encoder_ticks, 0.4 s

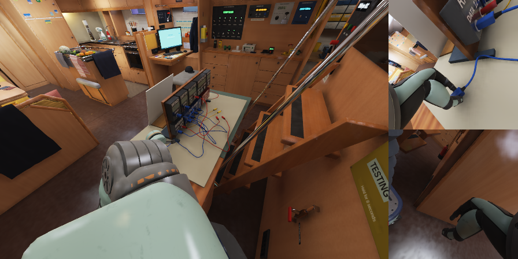R joints -27 31 -24 74 5 2 19, 131 -339 589, 0 0 -100, 99 17 0, 13, tips 13 22 105, 13 57 105, 6 37 62. L joints -31 13 47 116 33 -91 75, 82 616 857, -1 0 -100, -2 -100 0, 4, tips 13 -28 104, 13 -51 106, 5 -38 53. Torso joints 332. Base. Head 62 42. Camera 51 74 1468, 32 66 -68, 88 -47 -4
1742,2400,1770,2885,2102,2067,2260,13,13,22,105,13,57,105,6,37,62,1699,2199,2578,3368,2421,1015,2902,4,13,-28,104,13,-51,106,5,-38,53,332,0,0,2048,2755,2525

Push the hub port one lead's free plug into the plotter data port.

1744,2399,1769,2880,2102,2068,2260,13,13,21,105,13,57,106,6,37,62,1584,2287,2538,3308,2543,1266,2643,0,15,-44,99,16,-34,99,5,-38,53,333,0,0,2048,2754,2525
